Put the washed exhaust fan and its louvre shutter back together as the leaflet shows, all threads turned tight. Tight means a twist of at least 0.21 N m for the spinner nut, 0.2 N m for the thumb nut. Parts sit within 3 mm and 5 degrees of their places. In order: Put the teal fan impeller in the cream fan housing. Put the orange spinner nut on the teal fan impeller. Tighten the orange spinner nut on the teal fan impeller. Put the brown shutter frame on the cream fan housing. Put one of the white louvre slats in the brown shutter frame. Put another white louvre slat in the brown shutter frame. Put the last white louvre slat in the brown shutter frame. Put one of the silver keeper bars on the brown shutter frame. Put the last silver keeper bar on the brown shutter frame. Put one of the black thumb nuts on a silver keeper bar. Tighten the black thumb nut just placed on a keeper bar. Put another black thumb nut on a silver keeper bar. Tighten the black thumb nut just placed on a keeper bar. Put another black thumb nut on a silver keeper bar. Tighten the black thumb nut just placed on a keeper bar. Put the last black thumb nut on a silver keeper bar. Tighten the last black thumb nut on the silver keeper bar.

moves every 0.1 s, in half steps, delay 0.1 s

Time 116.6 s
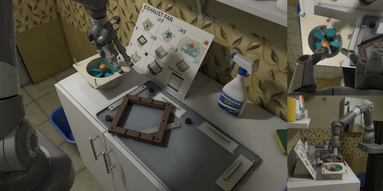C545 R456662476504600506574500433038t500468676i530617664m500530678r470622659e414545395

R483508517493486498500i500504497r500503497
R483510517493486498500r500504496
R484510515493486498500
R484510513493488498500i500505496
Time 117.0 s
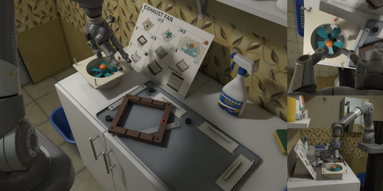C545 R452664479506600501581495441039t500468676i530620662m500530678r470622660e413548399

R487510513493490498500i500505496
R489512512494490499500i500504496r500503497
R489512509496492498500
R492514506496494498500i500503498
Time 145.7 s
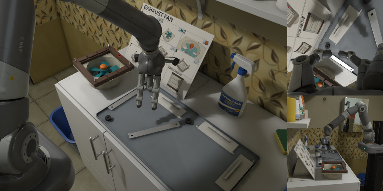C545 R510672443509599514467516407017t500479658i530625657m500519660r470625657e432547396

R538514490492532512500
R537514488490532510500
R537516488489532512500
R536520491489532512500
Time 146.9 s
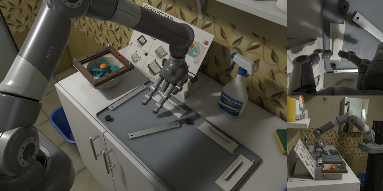C545 R526685438494600496427493432017t500479658i530625657m500519660r470625657e447570412

hold
R497526497500500497500
R494548492
R493552495
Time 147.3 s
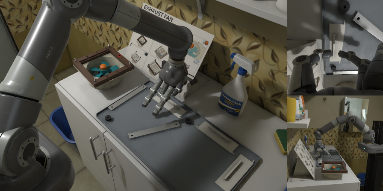C545 R525690437496600496427494432017t500479658i530625657m500519660r470625657e447572413

R497540497
R497526497
R499514498
R495506497
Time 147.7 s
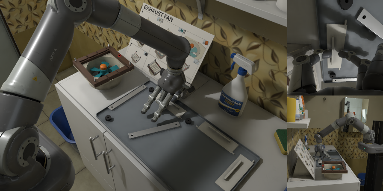C545 R525696437496600496427494432017t500479658i530625657m500519660r470625657e448575414

R490506490t500499500
R487506487
R484506487
R493504495t500500501
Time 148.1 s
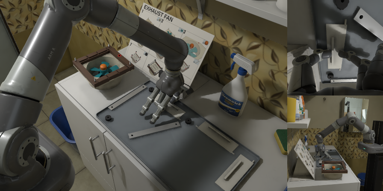C545 R523697435496600496427495432018t500478657i530625657m500519660r470625657e447573414

R501500502
R504500505
R505502506498502501500
hold
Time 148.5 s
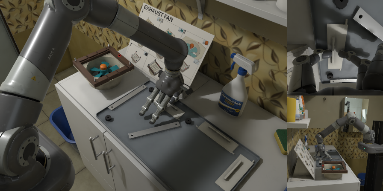C545 R523697435496600496426494433016t500480657i530625657m500519660r470625657e447574414

R505504503
R505504503t500503501m500496500
Rt500504501m500495500
Rm500495500
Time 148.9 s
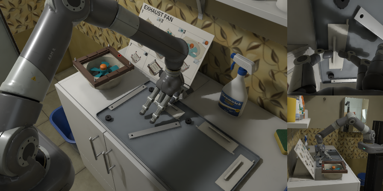C545 R523697436496600496426494433011t500483657i530625657m500517660r470625657e447574414

Rt500503501m500495500
Rt500503501m500495500
Rt500500501m500495500
Rt500498500m500499499
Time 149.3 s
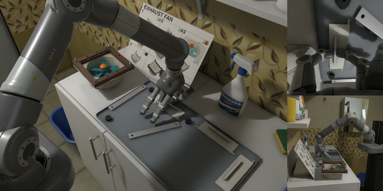C545 R524697436496600496426494433003t500486658i530625657m500512660r470625657e447574414

Rt500501499i500498502m500496497r500498502
Rt500504498i500493506m500492495r500493506
Rt500506497m500490494
Ri500493506r500493506
R500494500t500506498i500492506m500490495r500492506
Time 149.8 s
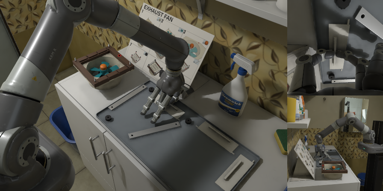C545 R523697436496600496426494433001t500486656i530619662m500510659r470619662e447575414

R500486500i500492506r500492506
R499480498i500492506r500492506
R499478498t500506497i500492505m500489495r500492505
R500472500r500493505
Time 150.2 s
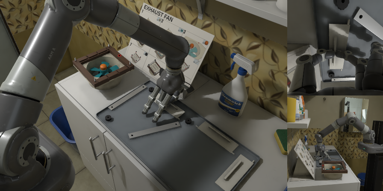C545 R523694436495600496426494433000t500487657i530611668m500510660r470611668e446572413

R500468500i500497502m500489494r500496503
R500466500i500496502r500496502
R500472500i500495503r500501499
R500484500i500497502
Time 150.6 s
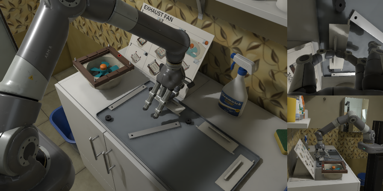C545 R523688436496600496426494433000t500487657i530606671m500510660r470605672e445570412

R500494500i500497501
hold
Ri500499500
R500500500500496500500i500497501
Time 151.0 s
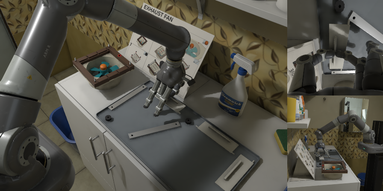C545 R523686436495600496426494433000t500487657i530600674m500510660r470602674e445569412

R493496503502484499500i500495502
R484490505506470498500
R478488508506464498500
R478488508506462498500
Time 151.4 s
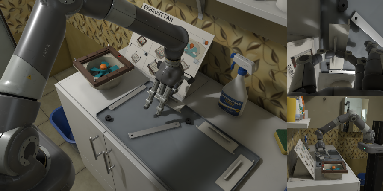C545 R521685437497600498438496422000t500487657i530596676m500510660r470602674e443564409

R479490509505464496500
R479490509505464496500
R479490509505464496500
R479490509505464496500
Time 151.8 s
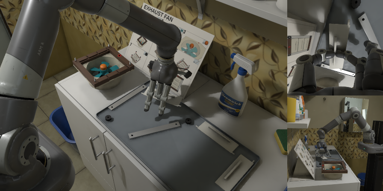C545 R516683439500600501462501407000t500487657i530596676m500510660r470602674e440558405

R478490508505462496500
R478488508505462496500
R478488508503464495500
R479490509503464495500
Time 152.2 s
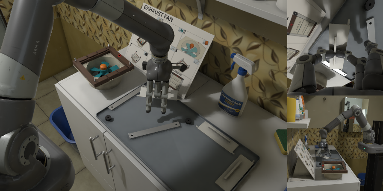C545 R512680441503600505490505401000t500487657i530596676m500510660r470602674e438553400

R478490510503464495500
R479490509503464495500
R478490508502464493500
R476490509501464494500
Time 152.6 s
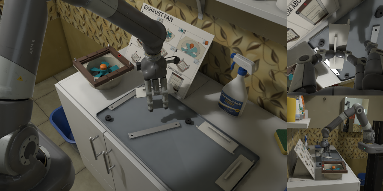C545 R507678443505599508519507402000t500487657i530596676m500510660r470602674e436548396

R475490510501464494500
R476490512502464493500
R475490510501464494500
R475488510501464494500
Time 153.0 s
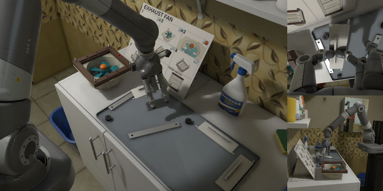C545 R502676445508599511546506411000t500487657i530596676m500510660r470602674e435544392

R475490510501464494500
R475490510501462494500
R475490510501462494500
R473490511501464494500
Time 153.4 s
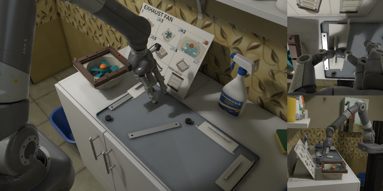C545 R496674448509599514570504428000t500487657i530596676m500510660r470602674e433541388

R473490511499464493500
R472490513499464493500
R470490514499464493500
R469492512499464493500
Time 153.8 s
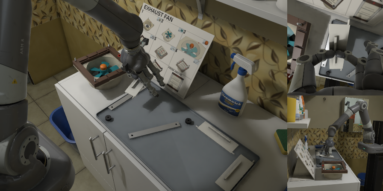C545 R490672450510598516587499450000t500487657i530596676m500510660r470602674e432539384

R469492512498464494500
R467490514498464494500
R466490515498464494500
R464492516498462494500
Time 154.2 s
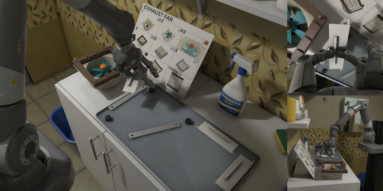C545 R484670453510598518596495473000t500487657i530596676m500510660r470602674e430537382

R464492516498462494500
R463492517496464495500
R458490518496464495500
R455490521496464495500
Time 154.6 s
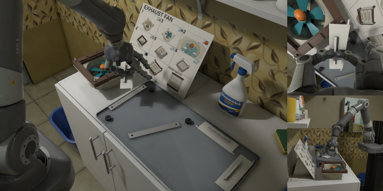C545 R474668457509598519599489506000t500487657i530596676m500510660r470602674e428536380

R454492519495464497500
R451492522495464497500
R445492527493464495500
R437492530492464496500
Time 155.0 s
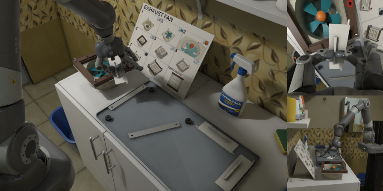C545 R464666462508598517593487533000t500487657i530596676m500510660r470602674e426536381

R422494534489466499500
R413496539486472499500
R415504541484480500500
R425514538484488500500
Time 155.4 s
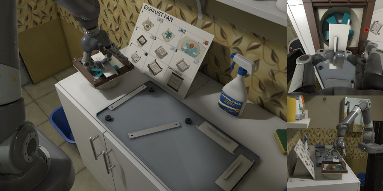C545 R449665469506599511583488554000t500487657i530596676m500510660r470602674e422538385

R452524523490494500500
R476528512496498501500
R491518502
hold
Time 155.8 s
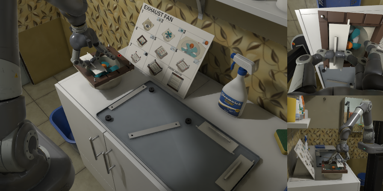C545 R437670474506600503580493560000t500487657i530596676m500510660r470602674e418543393

hold
hold
R502512499500498500500
R500522500
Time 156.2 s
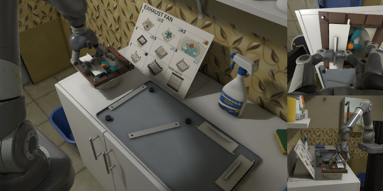C545 R437671474506600504580493560000t500487657i530596676m500510660r470602674e418544394

R500522500
R500514500501500502500
R502508499
R502508499
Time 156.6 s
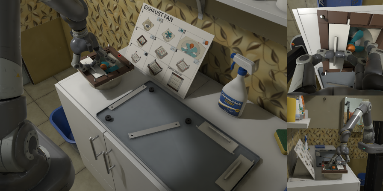C545 R437675474505600504580494560000t500487657i530596676m500510660r470602674e419545395

hold
R500504500
hold
hold
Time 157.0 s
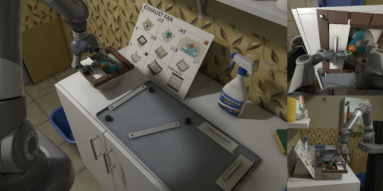C545 R437676474505600504580494560000t500487657i530596676m500510660r470602674e419545395

R500504500t500503498m500494497r500503498
Rt500500501m500499500r500501500
Rt500498500m500501500
Rt500497500m500502500
Rt500495500m500504499
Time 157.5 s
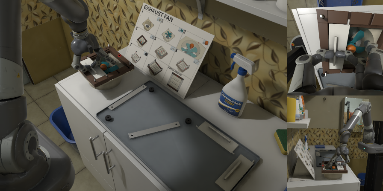C545 R437676474505600504580494560003t500486657i530596676m500512660r470602674e419545395

Rt500494501i500508496m500506500r500507496
Rt500493502i500518490r500514491
Rt500493502i500520488r500512492
Rt500493503i500518488r500508494
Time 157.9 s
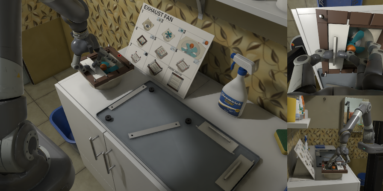C545 R437676474505600504580494560012t500482656i530610668m500517660r470613667e419545396

Rt500493503i500513490r500505496
Ri500509493r500505496
Rt500494504r500506495
Ri500503498r500505496
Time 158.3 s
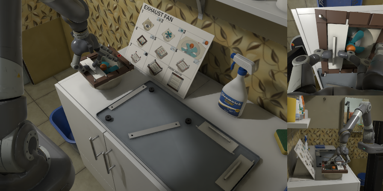C545 R437676474505600504580494560015t500480656i530623659m500518660r470615665e419545396

Ri500501499r500505496
Rt500495504r500505496
R501494494t500495504r500505496
R504472492500504500500i500503497r500505495
